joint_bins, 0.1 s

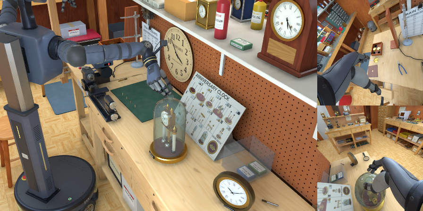R joints 64 136 -73 103 56 -89 150, 58 -804 356, 17 -61 -77, -97 -26 -1, 37, tips 15 21 124, 23 73 126, 6 73 125, -10 40 66, -21 39 60. L joints 109 43 -71 102 78 -98 56, 540 176 456, 0 0 -100, -100 0 0, 96, tips 15 12 123, 21 -106 124, 4 -106 125, -13 -107 122, -28 -104 102. Torso joints 718. Base. Camera -1114 -1381 1111, 74 40 -54, 48 -88 0

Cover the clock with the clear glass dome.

127 128 133 127 130 126 125 99 128 128 128 128 128 128 128 128 128 128 128 128 128 128 128 128 128 128 128 128 128 128 255 128 128 128 128 128 128 128 128 128 128 128 128 128 128 128 128 128 128 128
